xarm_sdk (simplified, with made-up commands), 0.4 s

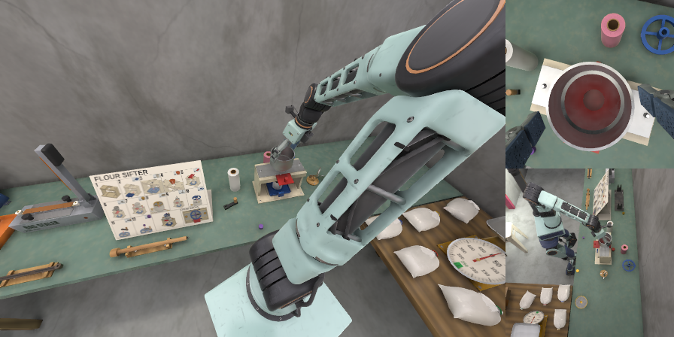R 382 -304 249, 30 6 -95, 18 -98 0, 119. Base. Camera -12 93 728, 59 -36 -73, -52 -85 0
arm.set_servo_cartesian([382.5, -303.7, 248.6, -179.9, -17.9, 10.5])
arm.set_gripper_position(733)
base.move(0.0, 0.0, 0.0)

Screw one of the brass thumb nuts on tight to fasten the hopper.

arm.set_servo_cartesian([327.5, -325.2, 255.3, -179.8, -13.0, 17.0])
arm.set_gripper_position(486)
